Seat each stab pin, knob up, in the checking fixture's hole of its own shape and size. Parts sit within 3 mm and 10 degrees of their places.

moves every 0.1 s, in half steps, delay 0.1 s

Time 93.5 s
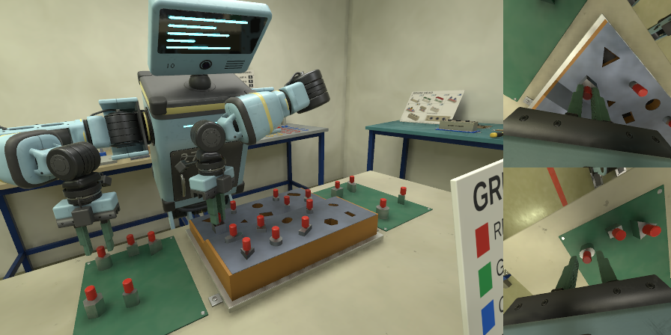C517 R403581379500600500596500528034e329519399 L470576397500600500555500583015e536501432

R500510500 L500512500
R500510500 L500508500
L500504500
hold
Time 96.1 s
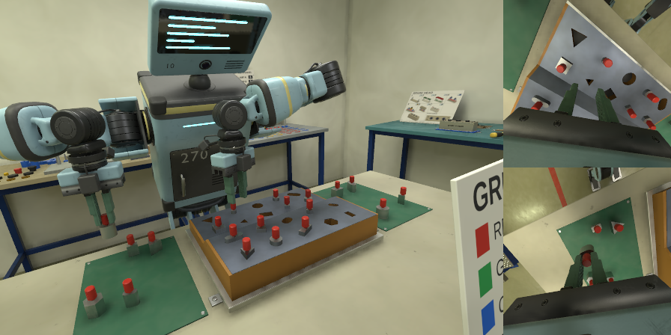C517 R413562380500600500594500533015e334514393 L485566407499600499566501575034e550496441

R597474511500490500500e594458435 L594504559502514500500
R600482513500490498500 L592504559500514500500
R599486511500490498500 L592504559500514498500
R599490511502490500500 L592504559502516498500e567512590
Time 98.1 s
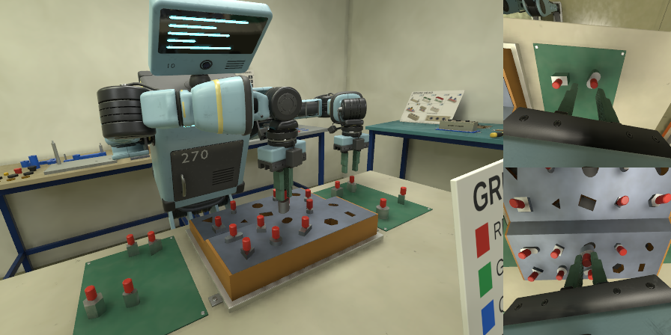C517 R513562391500600501576500565015e436504378 L581574467500600500595500530034e582520544

R502514498 L509514505
R500504500 L502506502
R500500500
hold
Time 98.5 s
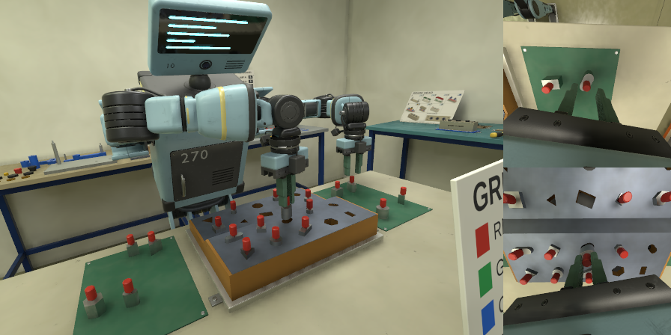C517 R514565391500600500576500565015e438506379 L583576468501600500596499527034e582521546

hold
R498500498 L500500498
R496500499 L497500496 B500501500
R495500497 L495500495 B500503500
R493498495 L493500495 B499505500
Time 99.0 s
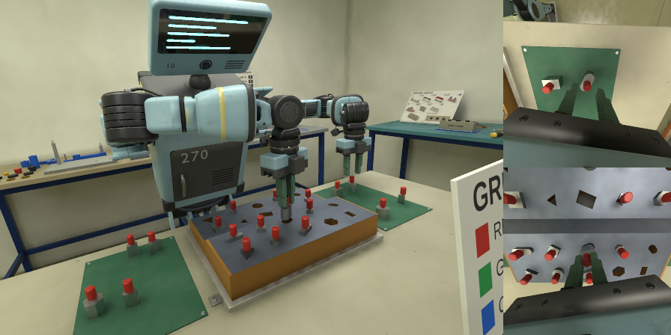C517 R514565391500600500576500565015e438506379 L583576468501600500596499527034e582521545

R490498492 L491500494 B499506500
R486498490e484494493 L486500490 B499508500
R484498489e484492493 L484498489 B499510500
R483500487e482498491 L483500487 B498511500
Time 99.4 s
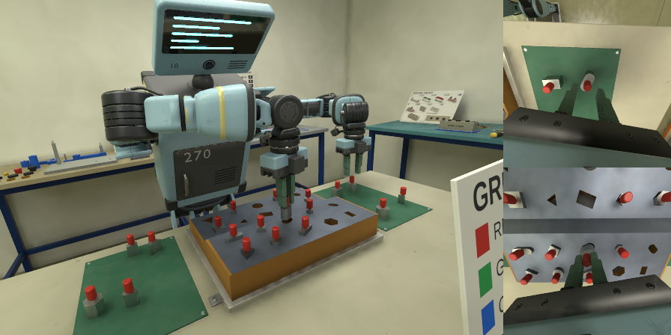C517 R513565390500600500576500565015e438506379 L583576468501600500596499527034e585521545

R481498485e480500489 L481500487 B498512500
R479498485e478498490 L479500485 B498513500
R477500484e474498488 L477500484 B498514500
R476500482e474500488 L476500482 B498515500
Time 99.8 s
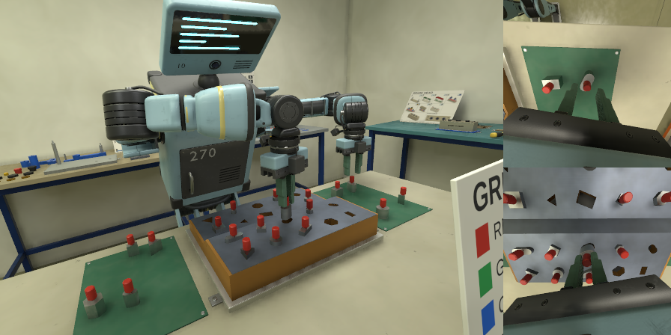C517 R514565391500600500576500565015e438505380 L583576468501600500596499527034e590519545

R474500480e474498488 L476500482 B498515500
R474498482 L474500480 B498516500
R472500481 L472500481 B498516499
R474496480 L474498480 B497516499
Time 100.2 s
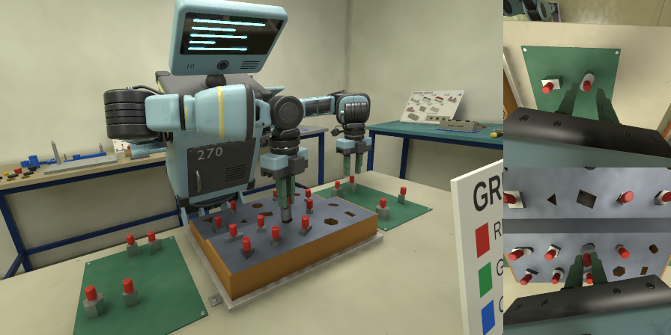C517 R513565390500600500576500565015e437505381 L583576468500600500596499527034e598518544

R474498478 L474500480e509486472 B497517500
R474500482 L472500481e509484472 B498517500
R477500484 L476500482e509484472 B498516500
R474502480 L476502482 B498515500
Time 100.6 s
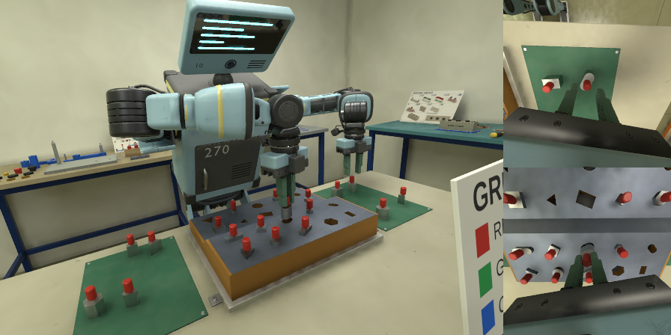C517 R514565391500600500576500565015e437505384 L583576468500600500596500527034e605515542

R474498482 L476498482 B498514500
R477498484 L477498484 B498513500
R481498485 L479500485 B498512500
R483500487 L481500487 B498511500
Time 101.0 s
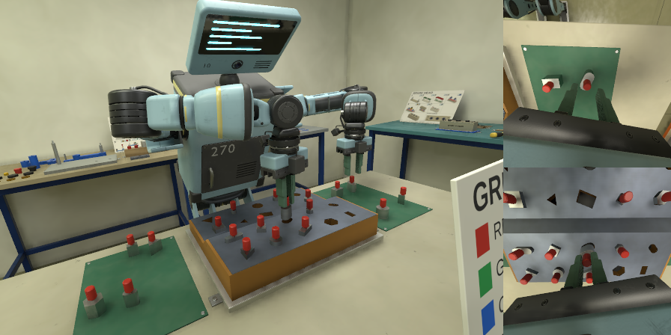C517 R513565390500600500576500565015e437505386 L583576468500600500596500527034e612513539

R484500489 L486500488 B499510500
R486500490 L488500490 B499508500
R488498492 L490500492 B499506500
R491498495 L491500494 B499505500
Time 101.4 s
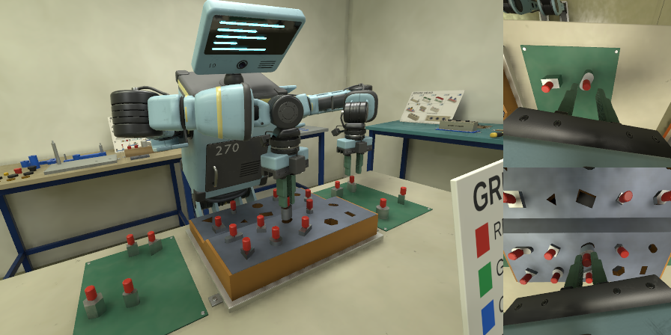C517 R514565390500600500576500565015e437506388 L583576468500600500596500527034e616512538

R493498497
L498500498 B500502500
R500500498
hold
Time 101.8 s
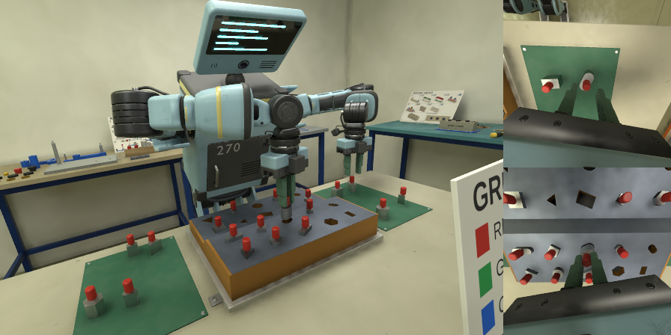C517 R514565391500600500576500565015e437506388 L583576468500600500596500527034e617512537

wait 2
R500502500 L498502500
R502506500 L498506500
R502508500 L498510500
R502510500 L500512500
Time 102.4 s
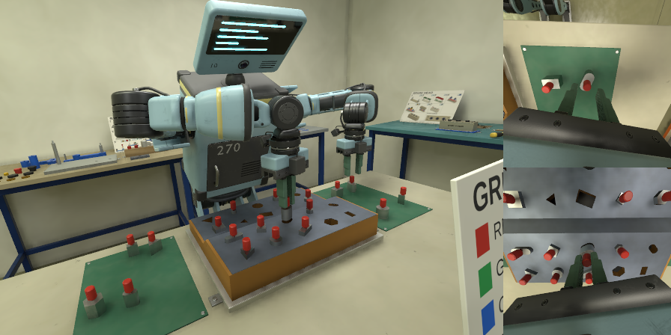C517 R514566391500600500576500565015e437506388 L583577468500600500596500527034e617512537

R500510500 L500510500
R500512500 L500510500
R500512500 L500510500
R500514500 L500512500
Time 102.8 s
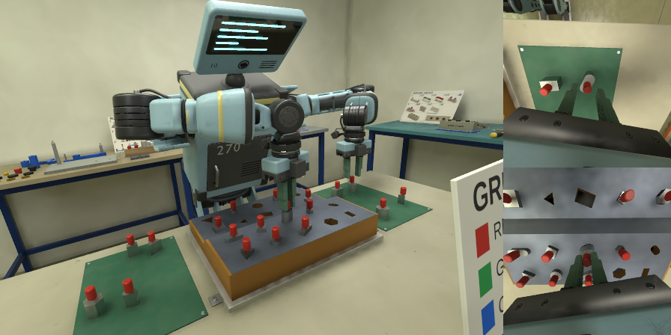C517 R514567391499600500576500565015e438507388 L583579468500600500596500527034e617513536

R500512500 L500512500
R500512500 L500510500
R502510498 L500510500
R502508498 L500510500
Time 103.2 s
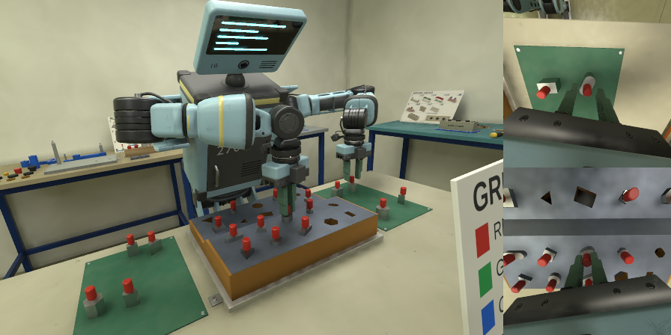C517 R514571391500600500576500565015e438509388 L583581468500600500596500527034e617513536

R502510498 L500510500
R500508500 L500508500
hold
hold
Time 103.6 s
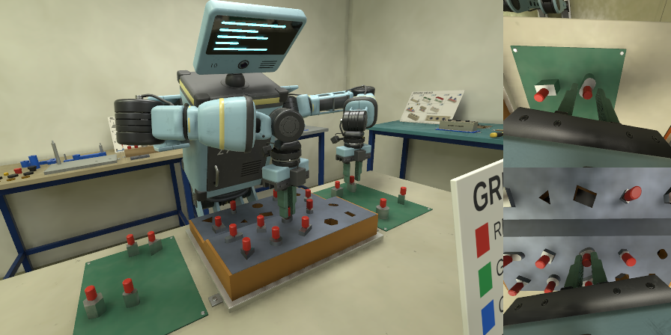C517 R514572391499600500576500565015e438509388 L583583468500600500596500527034e617514536

hold
R500500500
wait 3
R500500500500500500519 L500500500500500500477
hold
hold
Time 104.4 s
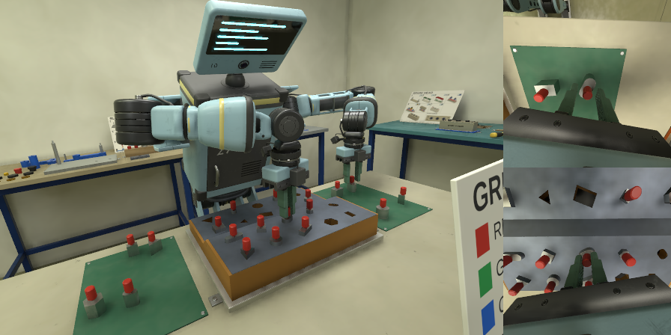C517 R514572391500600500576500565019e438509388 L583583468500600500596500527027e617514536

hold
R500496500 L500496500
R500480500500504500500 L500484500
R494462499500510500500 L500464500498496500500
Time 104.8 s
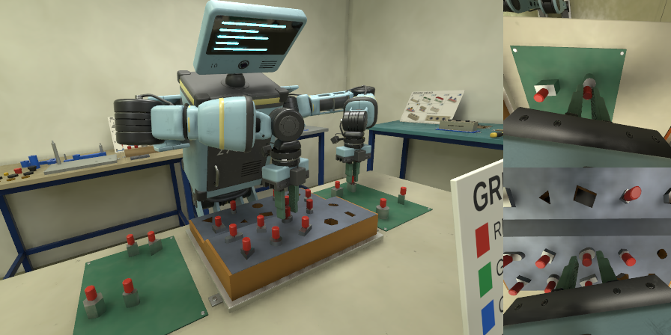C517 R514571391499600500576500565034e438509388 L583583468500600500596500527015e617514536

R471452499500514500500 L498438498498482500500
R445456500500516500500 L489422496500468500500
R417474501500516500500 L469426487502462500500
R398496500500518500500 L449440479500462500500e498462454
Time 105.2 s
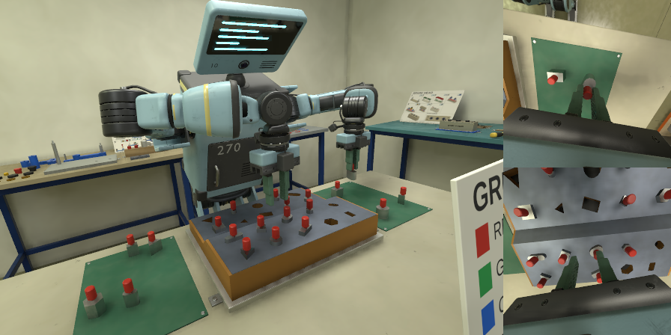C517 R506562391500600500582500557034e431505388 L581570468500600500591500542015e617511537

R390510499500518500500 L432462469500462498500e496458430
R391514501500518500500e392506511 L423480467500462498500e491460416
R391518503500518502500e394508519 L419496466500460500500e488470411
R392516501500516502500e395510527 L418502464498460502500e480470408
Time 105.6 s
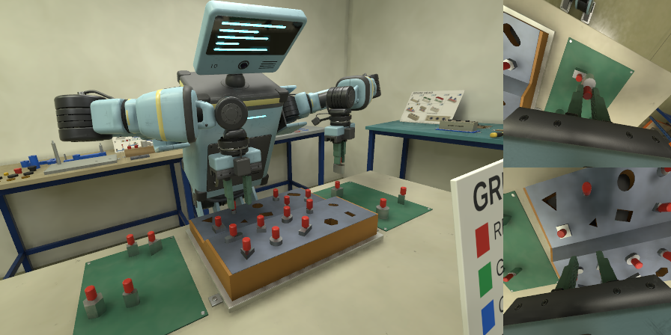C517 R483564391500600499589500545034e409506388 L567563461501600500575499566015e616503523

R392518501500516502500 L416508464500460502500
R392516501500518500500 L416506464500462500500
R391518501500518500500 L416508464498460500500
R391518501500518500500 L416508464498460500500e453478409
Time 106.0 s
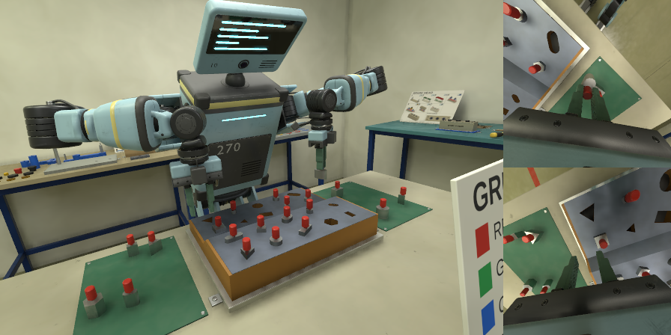C517 R459567392500600500594500533034e385509396 L548564454500600501552499585015e611497502

R393518503500516502500 L419510466498460500500
R397520502500516502500 L425512469498462500500
R411524502500518500500 L439516474500462500500
R427526501500518500500 L454518480500464500500
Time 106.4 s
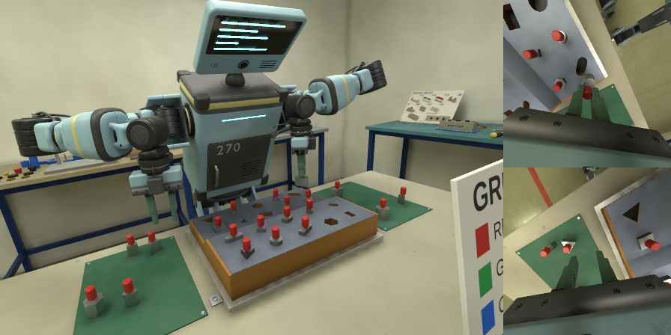C517 R437572392500600500598500521034e364515410 L531567447500600500526500597015e600494483

R453524500500514500500 L474518488498474500500
R478520500500508500500 L487514496498486500500
R492510501500504502500 L496508499500494502500
hold
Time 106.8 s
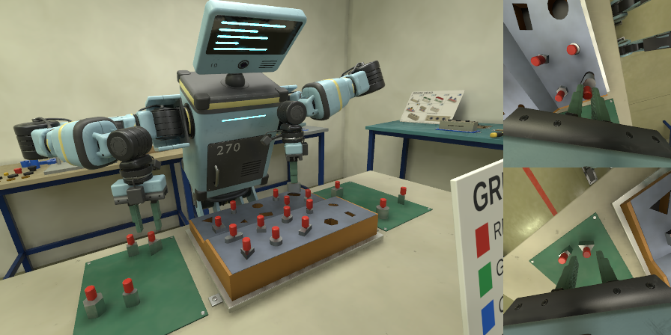C517 R428577392501600500599499512034e356518420 L526571445500600500509500600015e594495475

R500500500 L502498500500500500500
hold
L500498500
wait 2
L500500500
R500504500 L500504500
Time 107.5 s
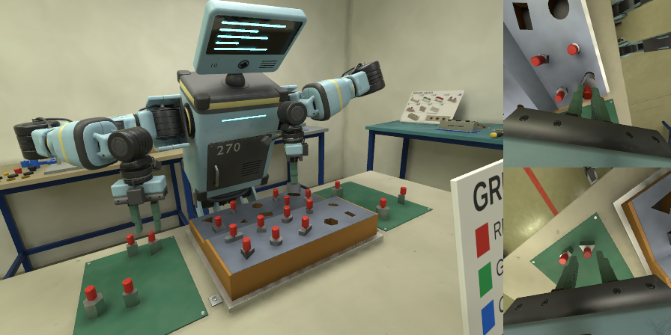C517 R428577392500600500599500512034e356519420 L526571445500600500509500600015e594495475

R500508502 L500506500500500502500
R500510502 L498508500
R500510500 L500510500e495500497
R500512500 L500512502
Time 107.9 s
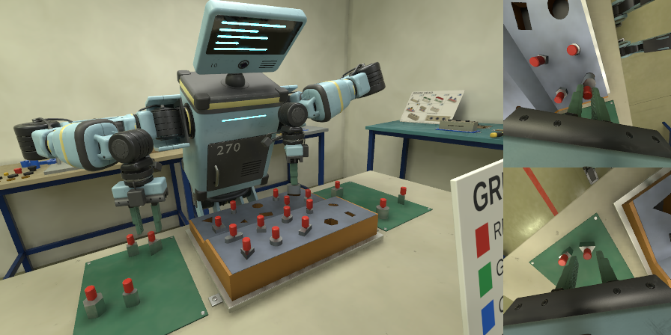C517 R428578393500600500599500512034e356519420 L526572445499600500509500600015e595496475

R500512500 L500510500
R500510500 L500510500
R500508500 L500510500
R500510500 L500510500
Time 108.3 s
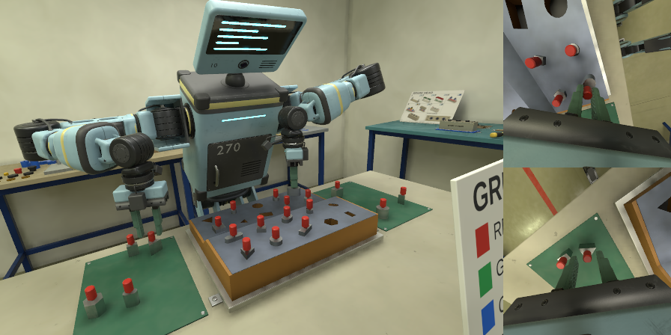C517 R428580393500600500599500512034e356519419 L526575445499600500509500600015e594497475

R500510500 L500510500
R500510500 L500510500
R500510500 L500510500
R500510500 L500510500
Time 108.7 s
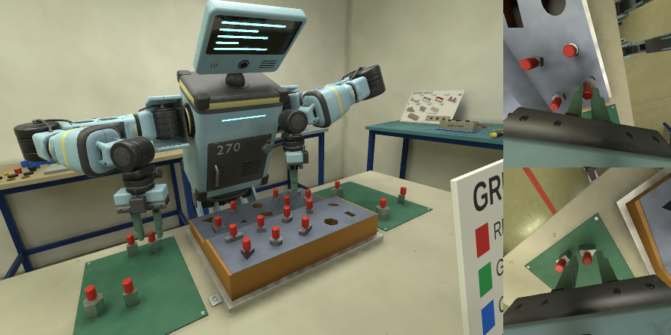C517 R428582393500600500599500512034e356519419 L526577445499600500509500600015e594498474

hold
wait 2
L500498500
hold
R500500500
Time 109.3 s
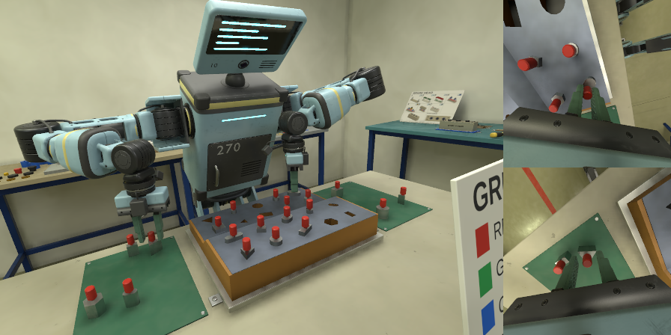C517 R428584393500600500599500512034e356520419 L526578445499600500509500600015e594499474

hold
R500500500500500500477 L500500500500500500519
hold
hold
hold
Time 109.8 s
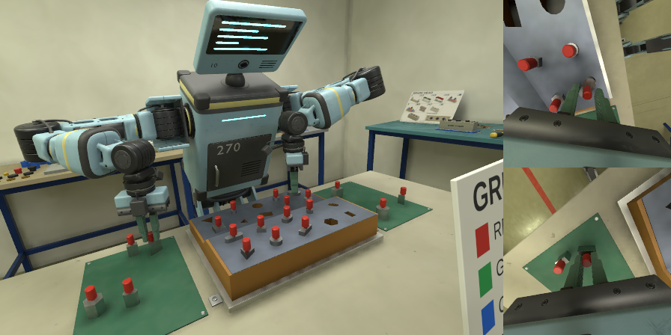C517 R428584393500600500599500512015e356520419 L526578445499600500509500600034e594499474

hold
R500484500 L500486500500506500500
R500464500 L504468501500514500500
R502438502500488498500 L518446507500524500500
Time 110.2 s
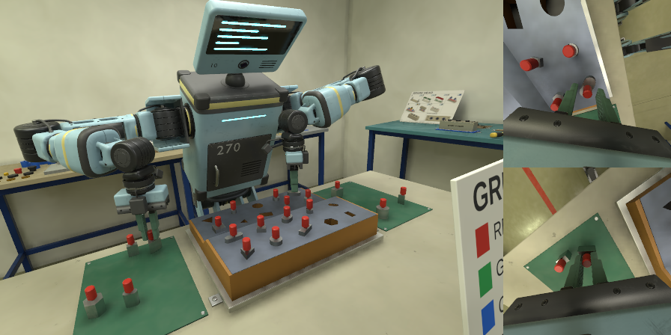C517 R428581392500600500599500512015e356519419 L526576445499600500512500599034e594499474

R511418506500476500500 L535432514500532500500
R534424518500468500500 L559446522502534500500
R556444531500462500500 L578474527502534500500e550498578
R574470538500460502500 L590502529500536500500e552514586
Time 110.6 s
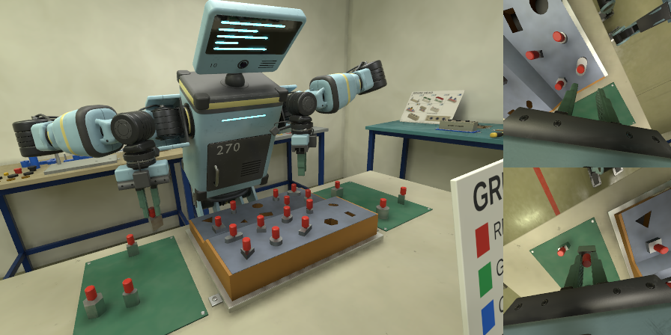C517 R433566395501600500595499530015e358517418 L536564448499600500534500594034e601494484

R585492542500462502500 L591518531500536500500
R587508545502462500500e576478434 L591530531502536500500
R583516544502462498500 L584534528502534498500
R572520538500460498500 L574536526500534498500e527530572
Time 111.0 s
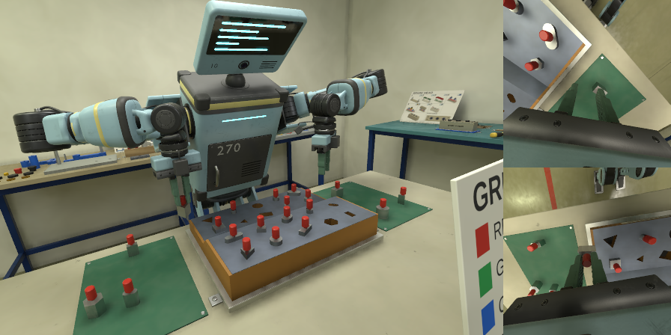C517 R450565404500600500583500556015e371512404 L555569454499600500558500582034e612500503

R558522530500462500500 L558534520500534498500
R538522520500474500500 L539530513500530500500
R518522509500486500500 L519524507500522500500
R507510503 L506510501
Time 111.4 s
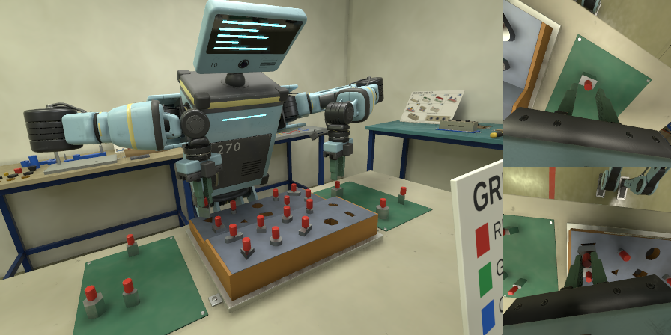C517 R461570410500600500568500574015e385511396 L566575458499600500575500566034e616506515

hold
hold
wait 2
R500502500 L498502500500502500500
R500506500 L498504500
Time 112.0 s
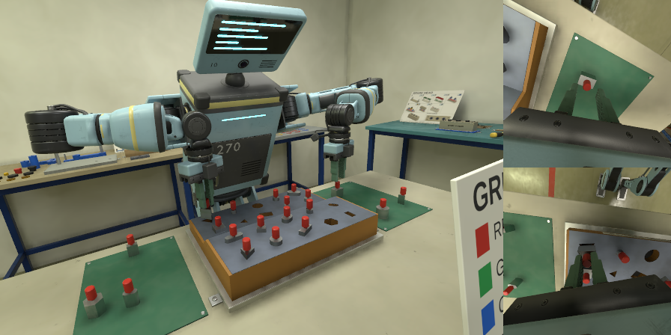C517 R462571410500600500567500575015e386511395 L566576458500600500577500564034e616507516

R500508500 L498508500
R500510500 L500510500
R500510500 L500512500
R500510500 L500510500
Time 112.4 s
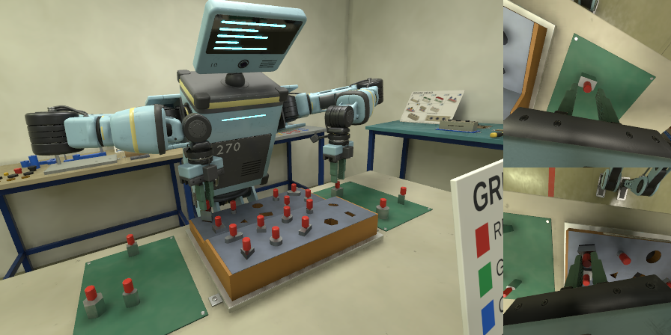C517 R462573410500600500567500575015e386512395 L566578458500600500577500564034e616508515

R500510500 L500510500
R500510500 L500512500
R500510500 L500512500
R500512500 L500510500
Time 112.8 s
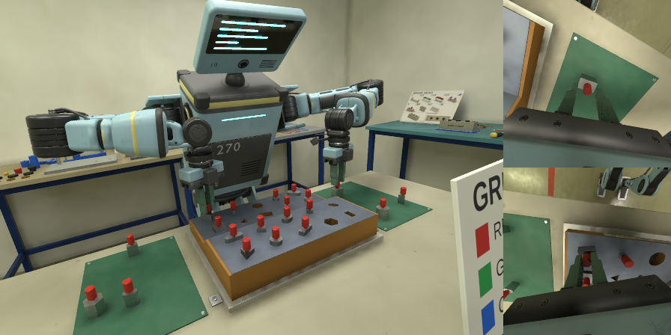C517 R462575410500600500567500575015e386514395 L566580458500600500577500564034e616509515

R500512500 L500510500
R500510500 L500510500
R500510500 L500510500
L500508500
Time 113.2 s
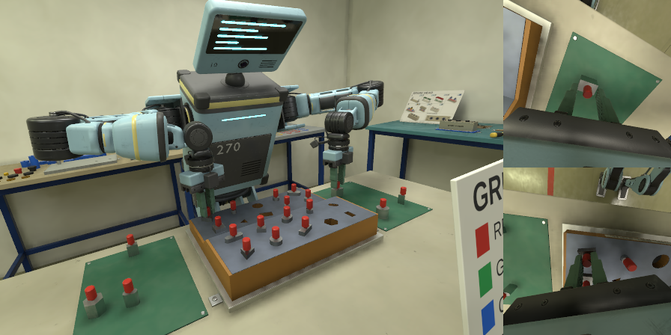C517 R462578410500600500567500575015e387515394 L566582458500600500577500564034e616510515

R500504500
hold
hold
R500500500
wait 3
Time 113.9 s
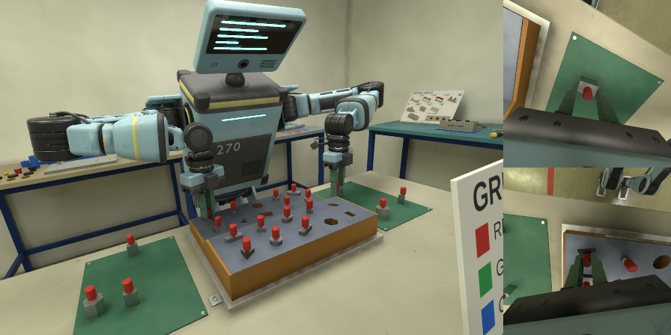C517 R462578410500600500567500575015e387515394 L566583458500600500577500564034e616510514

R500500500500500500519 L500500500500500500477
hold
hold
hold
R500498500 L500496500
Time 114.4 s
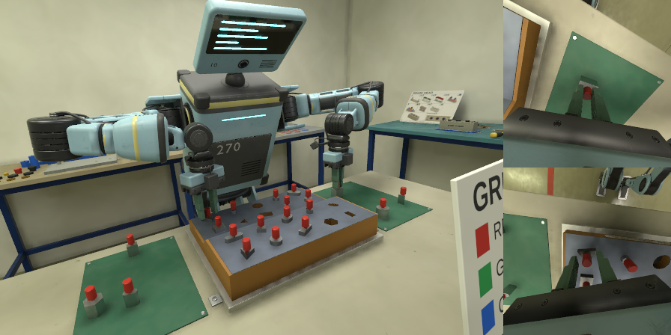C517 R462578410500600500567500575034e387515394 L566583458500600500577500564015e616510514

R500484500500502500500 L500478500
R497468496500506500500 L497452496
R487456484500510500500 L488424492500506500500
R476452466500512500500 L474406482500512500500
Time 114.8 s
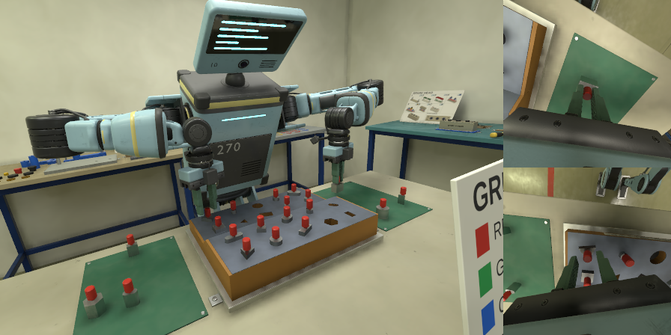C517 R461574409500600500569500573034e386514395 L566577457500600500577500563015e616508515

R460468444500512500500 L451418466502514500500e478446445
R448488426500512500500 L433446453502514500500
R443500417502512500500 L418472441500514500500
R443504417500512500500 L412484436498514500500
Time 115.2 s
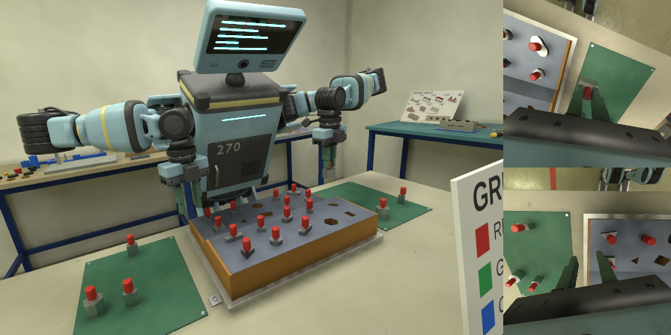C517 R452568396500600500575500566034e377513400 L554562450500600501583499555015e612499504

R443504419500512500500 L408488437500514500500e443478396
R443504419498512500500 L408488437500514500500e434478402
R443504417498512500500 L410488437498514500500e432484413
R443504417500512500500 L410490437498514500500e426496416
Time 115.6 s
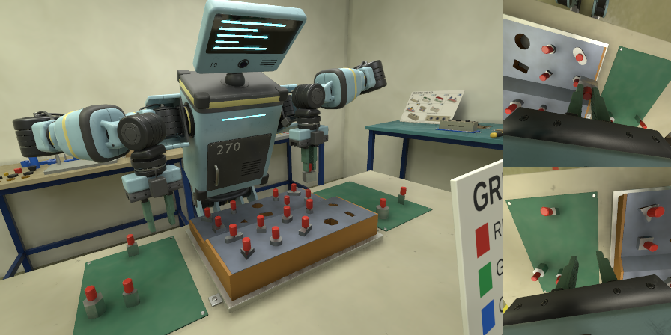C517 R440569379500600500581500559034e369515406 L535559436501600501589499546015e599494482

R443504417500512500500 L407492435500514500500e421496421
R443506419498512500500 L408500437500514502500e418502427
R445510420498512500500 L412510438498514502500e417508435
R448518424500512500500 L417524442498514500500
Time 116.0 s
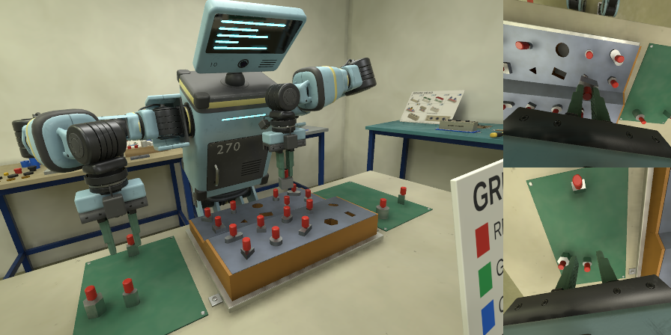C517 R427570361500600500586500552034e366515408 L515559423500600501593500536015e582493465

R455518431498512500500 L432538451498514500500
R462524446498512500500 L451554466500514500500
R478522467498510500500 L476546482500510500500
R491518485500506500500 L493532493
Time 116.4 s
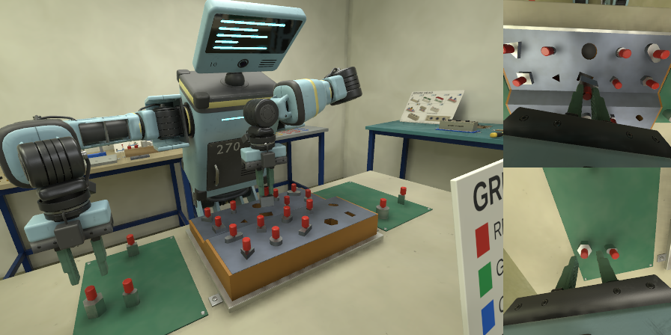C517 R417575347500600500590499544034e368517407 L501568414500600501596499527015e567499454

R499510496 L500516500
R500504500 L502504500
hold
hold
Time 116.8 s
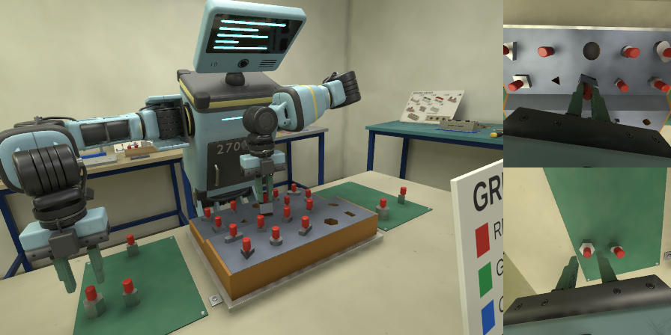C517 R417577346500600500591499542034e369517406 L501571413500600500597500526015e566502453

hold
R502502500 L500500500
R500506500 L500504500498500502500
R500510502 L500508500
R500510502 L502510500
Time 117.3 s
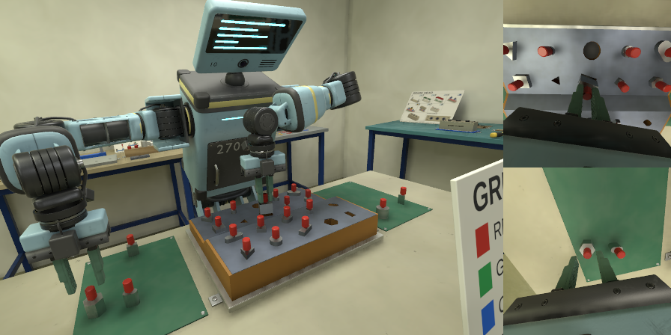C517 R417577346500600500591500542034e369517406 L501572413499600500597501526015e566502453

R500510500 L500510500
R500510500 L500510500
R500512500 L500510500
R500512500 L500512500
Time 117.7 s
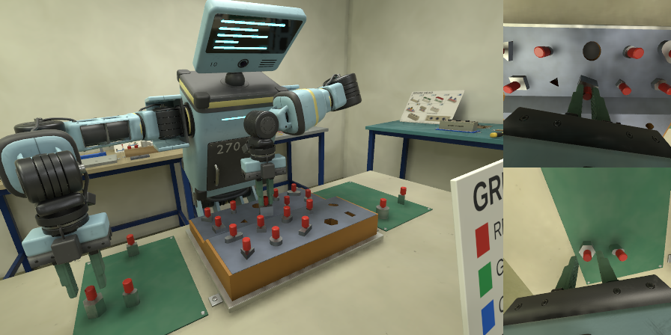C517 R417580347500600500591500542034e369518406 L501574413499600500597501526015e567504453

R500512500 L500510500
R500510500498502500500 L500510500
R500510500 L500510500
R500510500500500500500 L500510500
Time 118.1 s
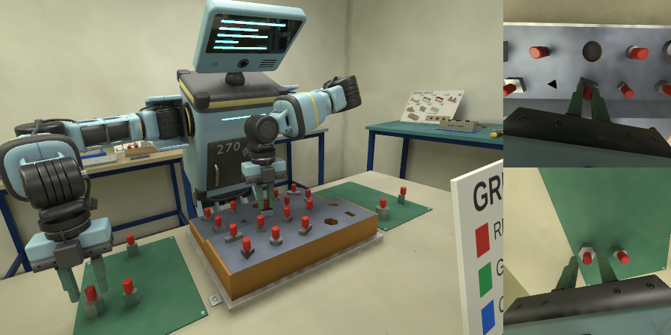C517 R417582347500600500591500542034e369519406 L501577413499600500597501526015e567505453

R500512500 L500510500
R500508500 L500508500
hold
hold
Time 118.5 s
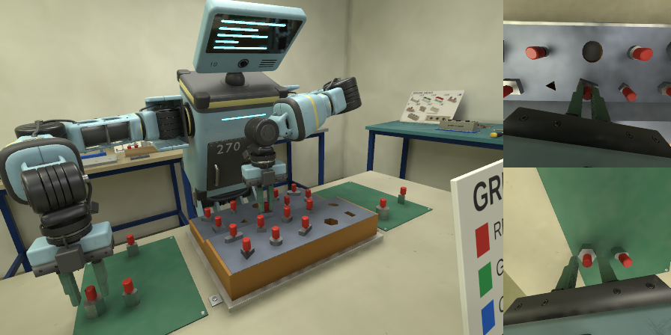C517 R417584347500600500591500542034e369519406 L501578413499600500597501526015e567506452

L500498500
hold
hold
R500500500
R500500500500500500477 L500500500500500500519
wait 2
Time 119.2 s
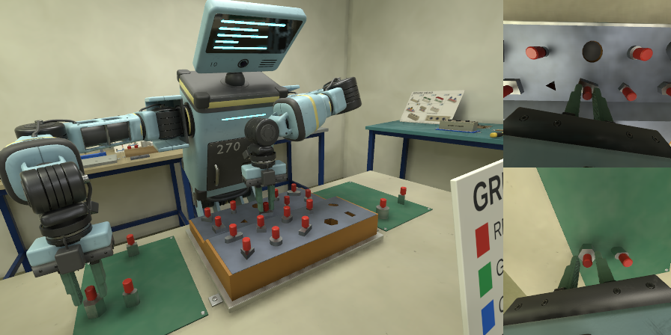C517 R417584347500600500591500542022e369519406 L501578413499600500597501526028e567506452

hold
R500496500
R500478500 L500492500
R504450501 L500480500
R513420504 L506462501500498500500
